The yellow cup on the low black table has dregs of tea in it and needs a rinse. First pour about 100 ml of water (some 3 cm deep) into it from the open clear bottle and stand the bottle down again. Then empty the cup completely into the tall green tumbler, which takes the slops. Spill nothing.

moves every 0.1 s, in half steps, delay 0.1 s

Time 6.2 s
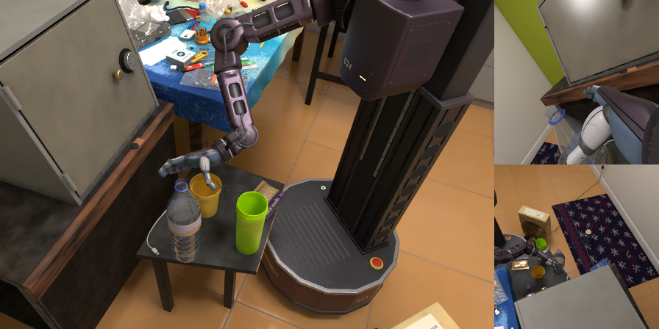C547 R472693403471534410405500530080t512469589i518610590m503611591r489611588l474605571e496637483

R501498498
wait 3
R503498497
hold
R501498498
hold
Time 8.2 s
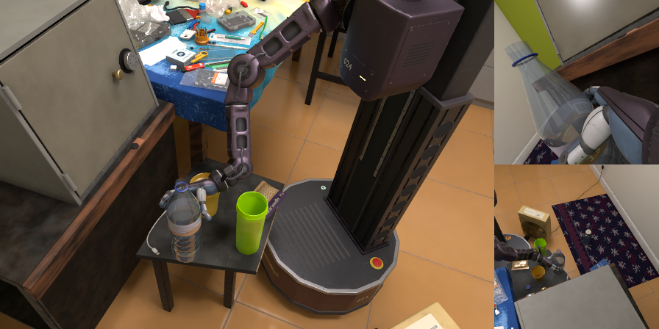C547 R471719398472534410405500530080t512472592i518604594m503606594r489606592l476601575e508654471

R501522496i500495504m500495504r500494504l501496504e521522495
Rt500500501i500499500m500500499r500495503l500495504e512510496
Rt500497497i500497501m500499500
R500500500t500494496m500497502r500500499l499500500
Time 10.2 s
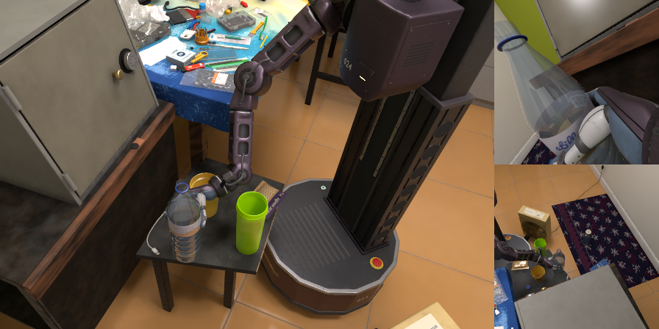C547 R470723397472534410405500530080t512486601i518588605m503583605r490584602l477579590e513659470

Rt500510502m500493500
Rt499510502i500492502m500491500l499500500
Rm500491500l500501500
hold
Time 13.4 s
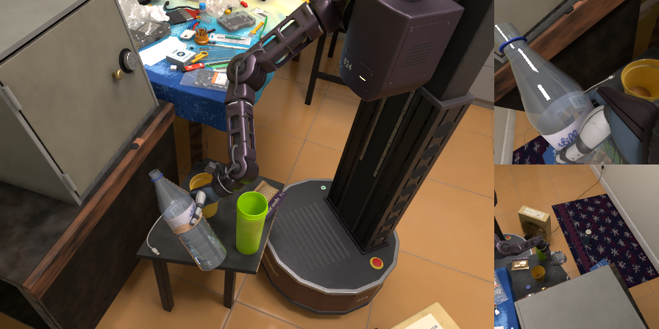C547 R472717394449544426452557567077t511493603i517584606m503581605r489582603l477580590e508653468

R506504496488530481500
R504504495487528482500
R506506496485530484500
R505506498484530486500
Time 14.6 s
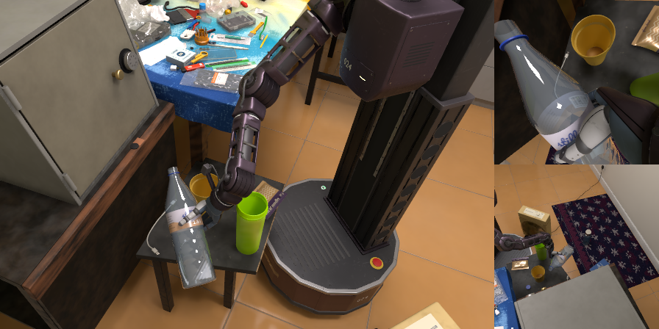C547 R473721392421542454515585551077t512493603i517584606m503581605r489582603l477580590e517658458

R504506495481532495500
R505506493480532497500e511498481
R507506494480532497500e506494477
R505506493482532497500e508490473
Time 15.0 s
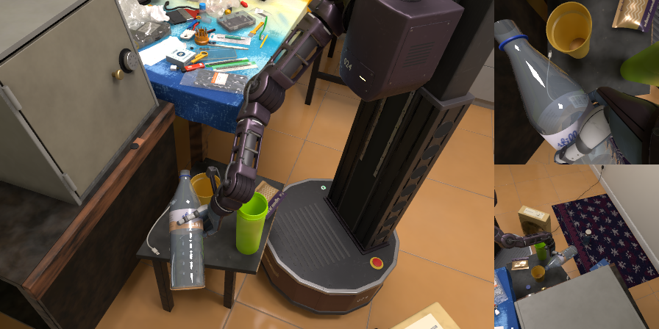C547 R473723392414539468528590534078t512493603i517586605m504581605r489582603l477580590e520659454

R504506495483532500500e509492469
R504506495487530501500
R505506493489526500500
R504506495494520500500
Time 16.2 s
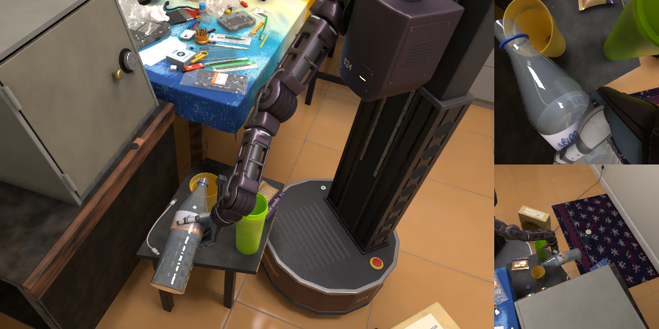C547 R474726391407536492535593513078t511493603i517584605m504582605r489583603l477580590e526655442

R501498498482496504500
R500496500482496502500
R500496500484496503500
R502498501486496503500
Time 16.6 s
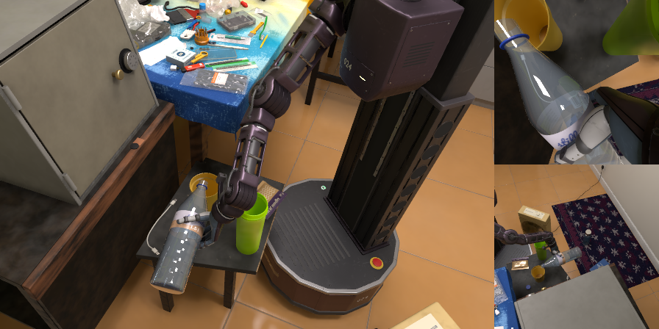C547 R474725390407533486533594503078t512492603i517584605m504582605r489583603l477580590e523658448

R502496501489496502500
R502490501489498502500
R502488501489500502500
R502490501489500502500i501497501r500498500
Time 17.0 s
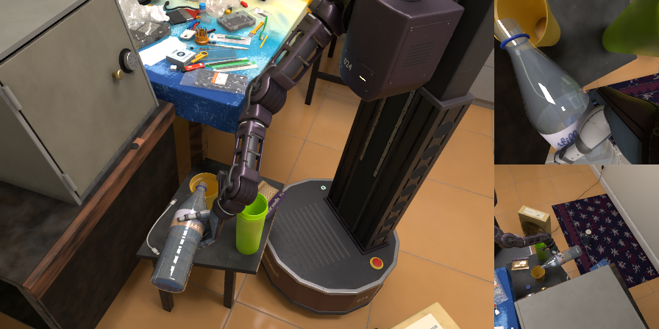C547 R474725390407531481532595496078t512492603i517584605m504582605r489582603l477580590e521659454

R502490501490500503500t500511502i500493502m500491500r501501499
R502490501493500502500t500517504i500488501m500489499
R502490501493500502500
R502492501493500502500r500499500
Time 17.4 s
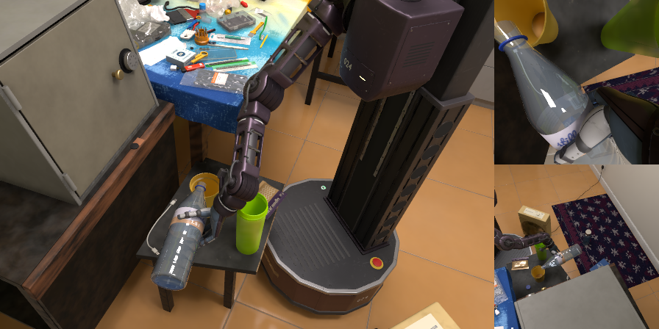C547 R474723390406528480531595490078t512492604i517583605m504582605r490584602l477580590e520660457

R502492501495500502500
R501494503496500500500
R502494501496500500500
R502494501
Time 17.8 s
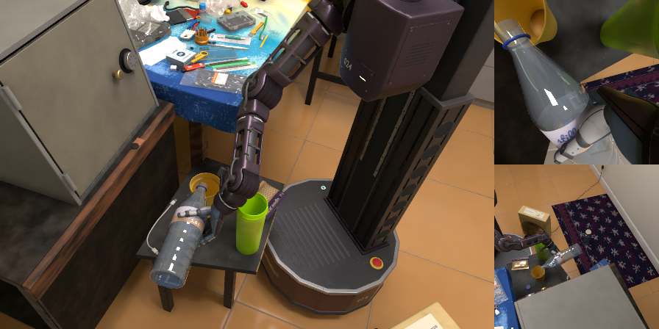C547 R474722391406527479530594487077t512493604i517583605m504583605r490584602l477580590e519661460

R502494501497500501500
hold
hold
hold
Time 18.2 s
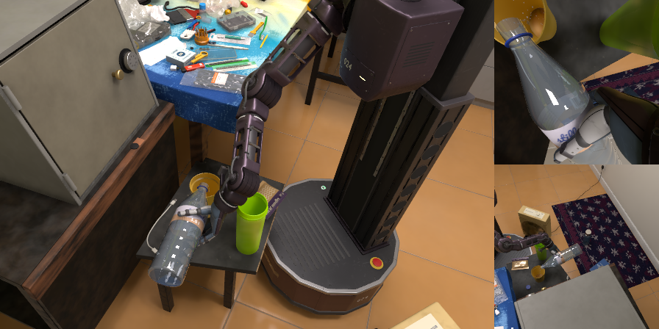C547 R474721391406526478530594486077t513493604i517583605m504583605r490584602l477580590e518661461

hold
hold
hold
R502500501
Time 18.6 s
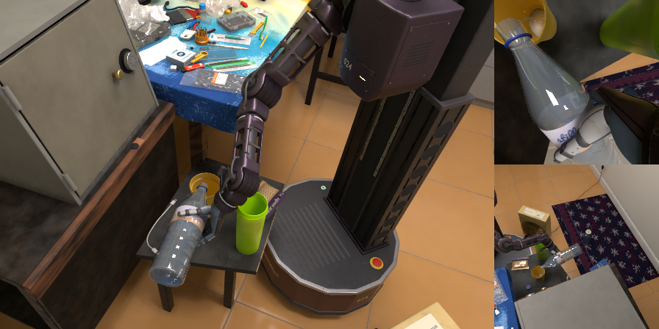C547 R474721391406526478530594486077t513493604i517583605m504583605r490584602l477580590e518661461

hold
hold
hold
hold
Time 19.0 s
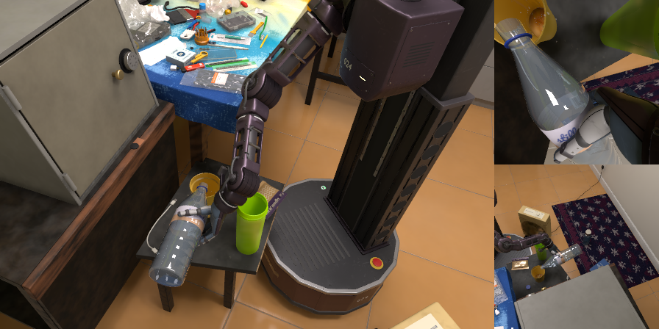C547 R474721391406526478530594486077t513493604i517583605m504583605r490584602l477580590e518661461

hold
hold
hold
hold
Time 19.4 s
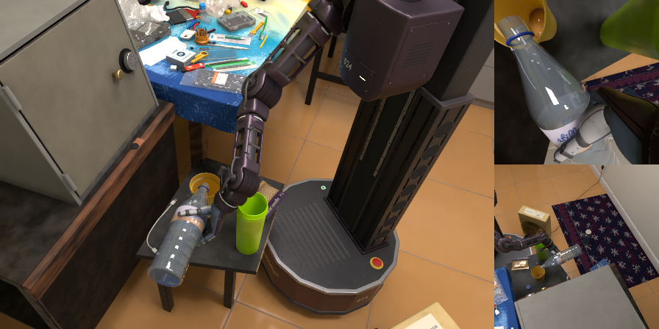C547 R474721391406526478530594486077t513493604i517583605m504583605r490584602l477580590e518661461

hold
R502494501497500501500
R504490501496500500500
R502492501496500500500
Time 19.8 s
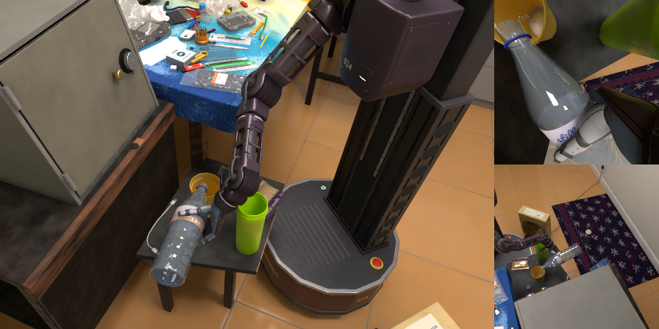C547 R474721391406526478529594485077t513493604i517583605m504583605r490584602l477580590e518661461

hold
R502498501
hold
hold
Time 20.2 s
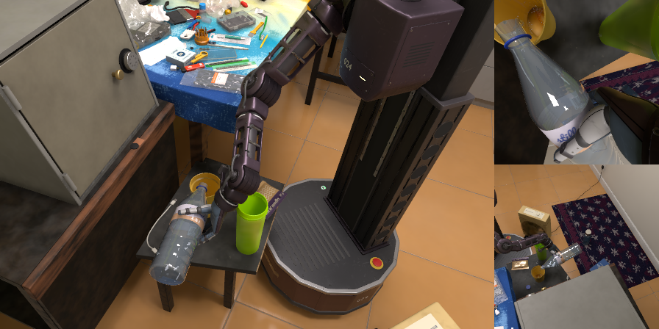C547 R474720391406526478529594483077t513493604i517583605m504583605r490584602l477580590e518661462

hold
hold
hold
hold
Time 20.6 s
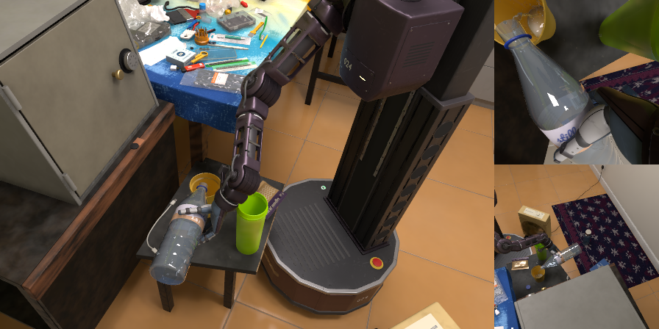C547 R474720391406525478529594483077t513493604i517583605m504583605r490584602l477580590e518661462

hold
hold
R502494501497500501500
R502490501495500502500
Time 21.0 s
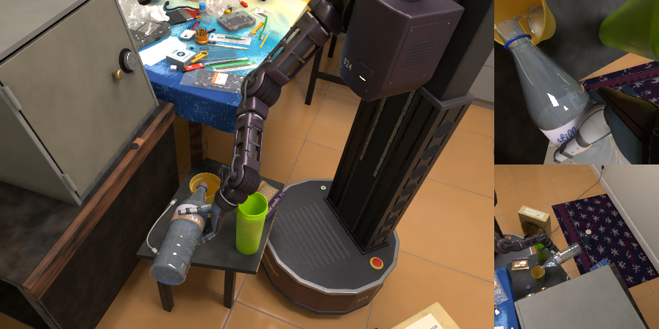C547 R474720391406525477529594483077t513493604i517583605m504583605r490584602l477580590e518661463

hold
hold
hold
hold
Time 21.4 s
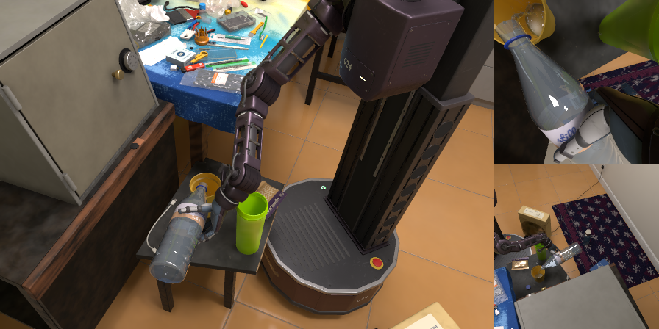C547 R474719391406524477529594481077t513493604i517583605m504583605r490584602l477580590e518662464

hold
hold
hold
hold
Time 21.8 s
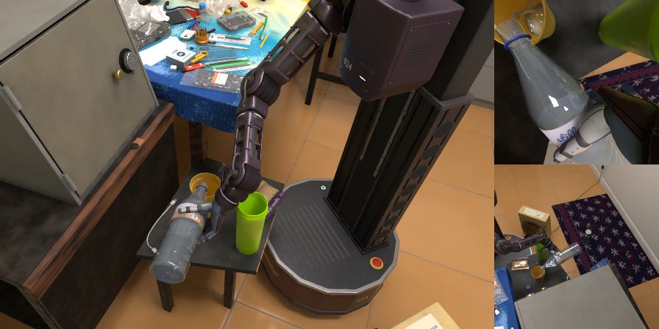C547 R474719391406524477529594481077t513493604i517583605m504583605r490584602l477580590e518662464

hold
R502494501497500501500
R501492503496500500500
hold
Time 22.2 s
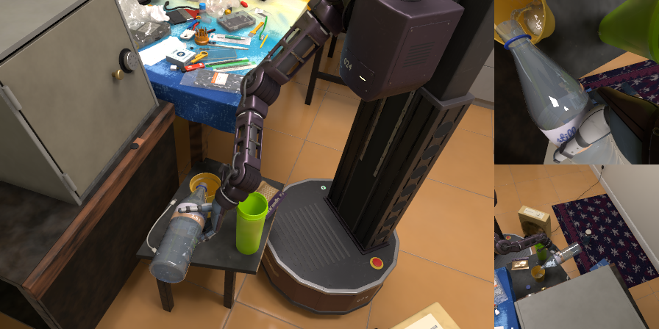C547 R474718391406523477528594479077t513493604i517583605m504583605r490584602l477580590e517662465

R502496501
hold
hold
hold
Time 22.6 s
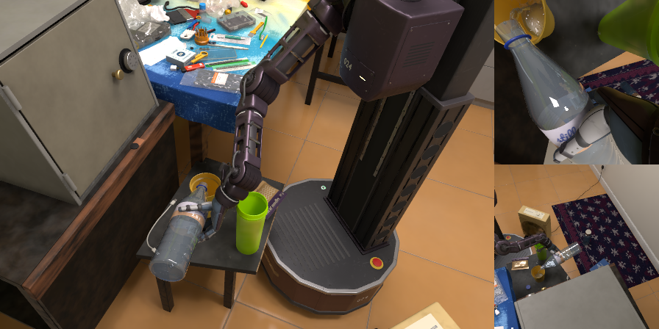C547 R474718392406523477528594479077t513493604i517583605m504583605r490584602l477580590e517662465

hold
hold
hold
hold
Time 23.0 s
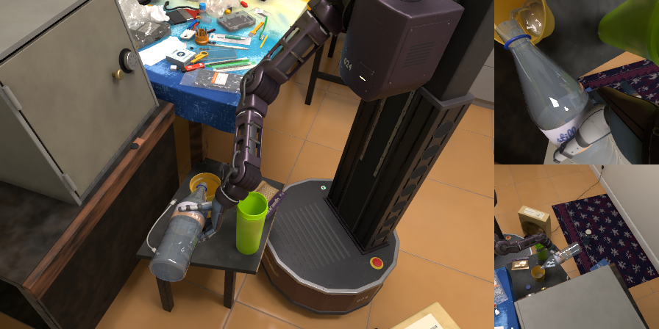C547 R474718392406523477528594479077t513493604i517583605m504583605r490584602l477580590e517662465

hold
R501504498504500500500
R501512496511500498500
R500522494518500496500
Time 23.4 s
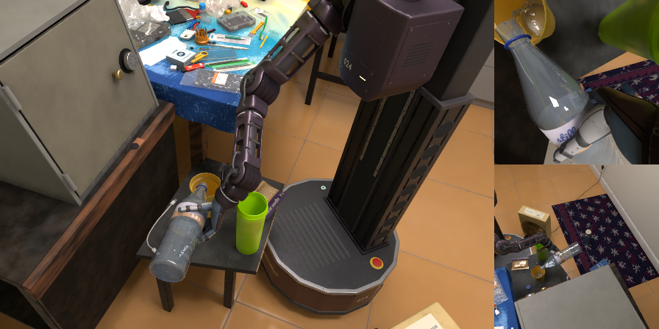C547 R474719391406524477529594481077t513493604i517583605m504583605r490584602l477580590e517662465

R500528494525500496500
R502526494530500494500
R501520496534500494500
R503508499532496495500
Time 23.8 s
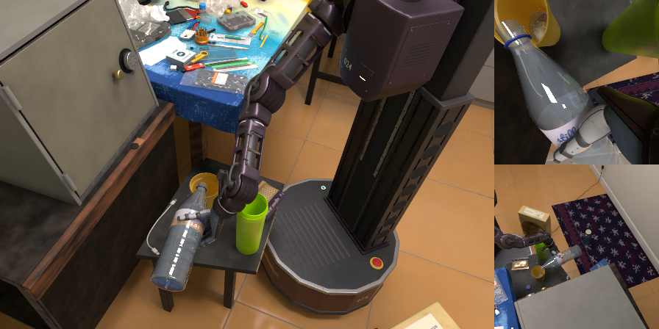C547 R474725391407532482532595499077t513493604i517583605m504583605r490584602l477580590e520660455

R501498503527490497500
R500492506520482499500
R498488506513472499500
R499488508513468499500
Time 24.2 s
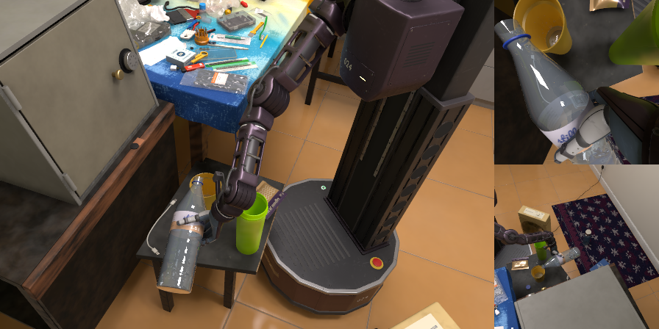C547 R474725391409537480533592519077t512493604i517583605m504583605r490584602l477580590e522657448

R499488508515466501500
R497488507515468501500
R497488507516468504500
R498488506516468504500
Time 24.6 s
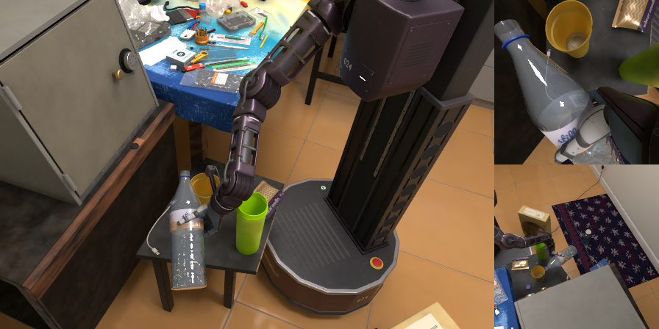C547 R473723392417541463527589537077t512493604i517583605m504583605r490584602l477580590e517657455

R499490504516468504500
R497490503517470506500
R499490504516470508500
R498490506516470508500
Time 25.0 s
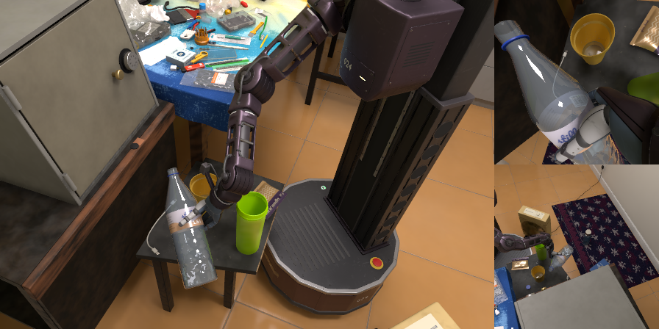C547 R473721392425543450513584553077t511494604i517583605m504583605r490584602l477580590e513655458

R498490506516470508500
R499488504515470510500
R498490506515470512500
R499490504515470512500
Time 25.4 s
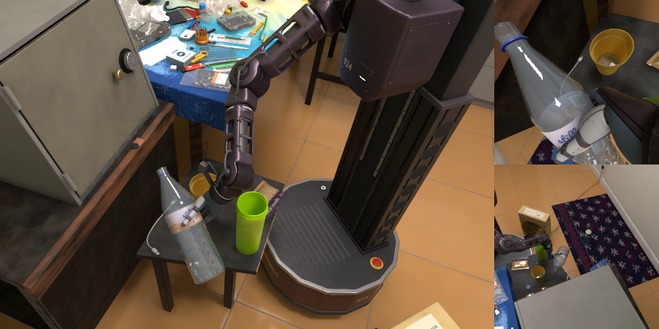C547 R473719393435546440494577564077t511494604i517583605m504583605r490584602l477580590e510653461

R499490504516470514500e483484506
R499490504515470516500
R499490504513472516500
R499490504512472515500
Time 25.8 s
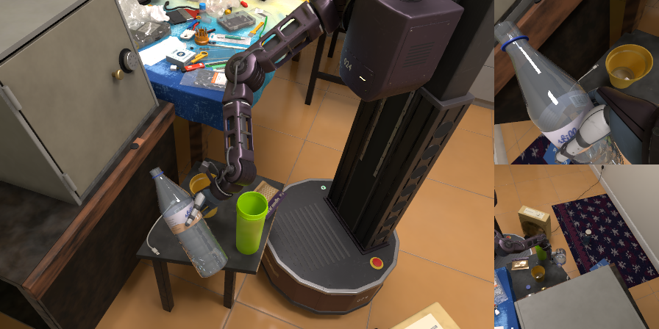C547 R472718394444547432472567569077t511494604i517583605m504583605r490584602l477580590e507650463

R496490505513470518500
R499490504513470518500
R499492504510472519500
R499490504509472521500
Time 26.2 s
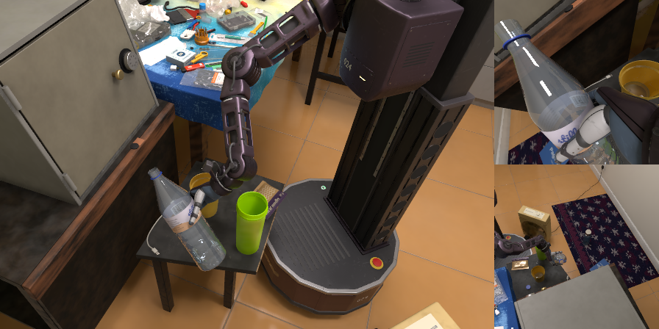C547 R472716395453547425450556566076t511494604i517583605m504583605r490584602l477580590e504648466

R499490504509472521500
R499490504509472521500
R499492504507472522500
R499492504504474523500
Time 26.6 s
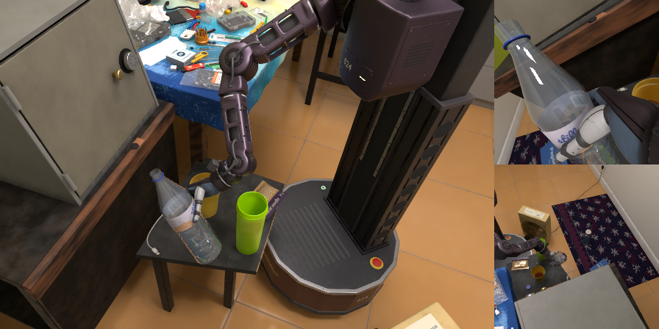C547 R471714395463546419427540556076t511493604i517583605m504583605r490584602l477580590e502646469

R499492504506474524500
R499492504505474525500
R498492506503474527500
R498492506501476526500
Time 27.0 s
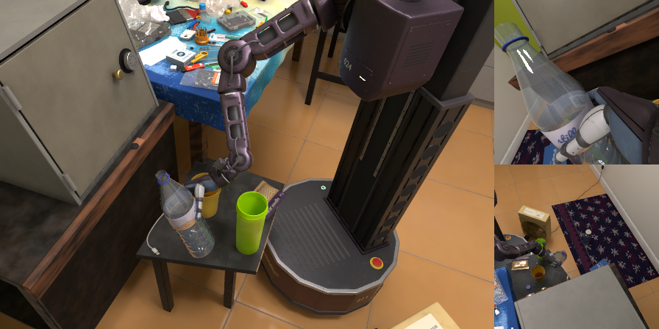C547 R471713396470543415413525543076t512493604i517583605m504583605r490584602l477580590e501645471

R498492506500480528500
R500494504500486528500
R501496503501492526500
R501502503499496519500
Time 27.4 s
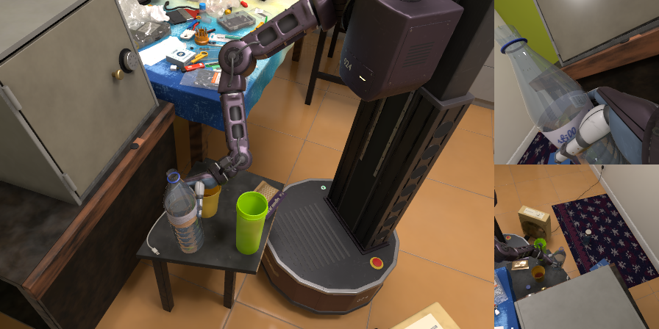C547 R471712397473539412405507532076t512493604i517583605m503583605r490584602l477580590e502646473

R501506503500498511500
R501504503500500504500
hold
Rt499516503
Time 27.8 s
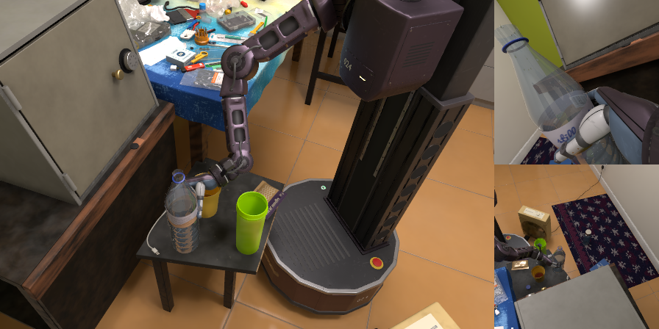C547 R470713398472537411405500530076t512493604i517583605m503582605r489584602l477580590e503649472

hold
hold
hold
hold
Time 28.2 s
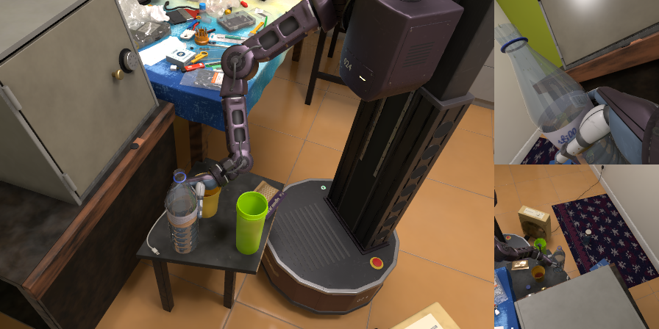C547 R470713398472537412405500531077t511492604i517582605m503582605r490584602l477580590e503649472

R503498499499500502500
hold
hold
hold
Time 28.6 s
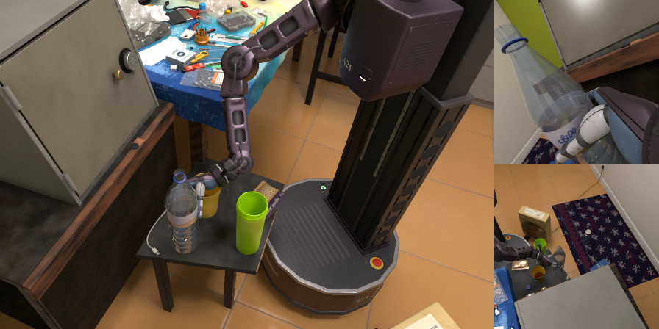C547 R470713398471536411405499531077t511492604i517582605m503582605r490584602l477580590e503649472

hold
hold
hold
hold
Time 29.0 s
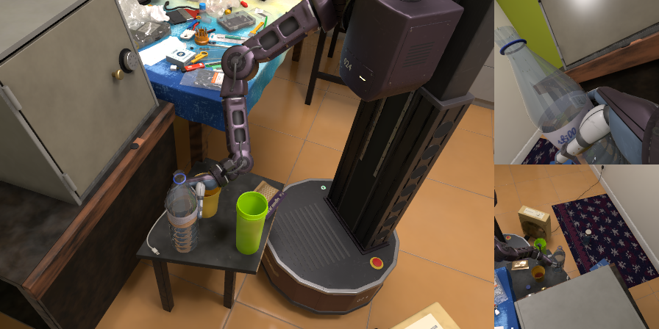C547 R470713398471536411405499531077t511493604i517582605m503582605r490584602l477580590e503649472

hold
hold
hold
hold
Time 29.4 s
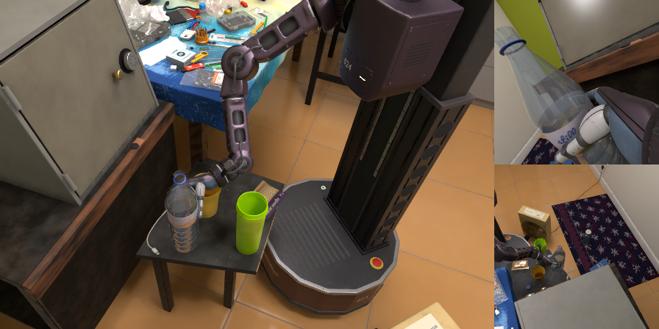C547 R470713398471536411405499531077t511493604i517582605m503582605r490584602l477580590e503649472

hold
hold
hold
hold
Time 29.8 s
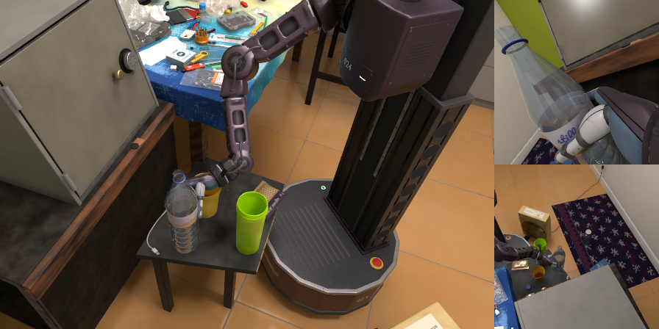C547 R470713398471536411405499531077t511493604i517582605m503582605r490584602l477580590e503649472

hold
hold
hold
Rt502517503m501488500r499498500
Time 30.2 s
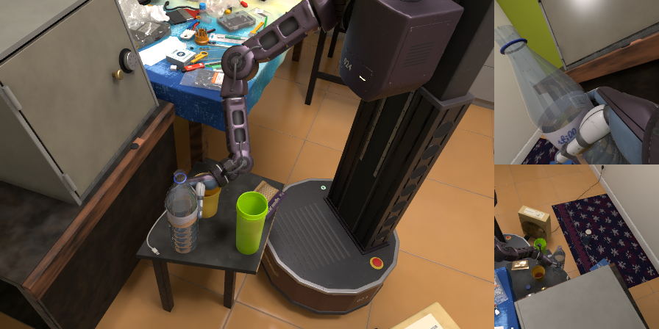C547 R470713398471536411405499531077t511493604i517582605m503582605r490584602l477580590e503649472

hold
hold
hold
Rt499515502r500497500
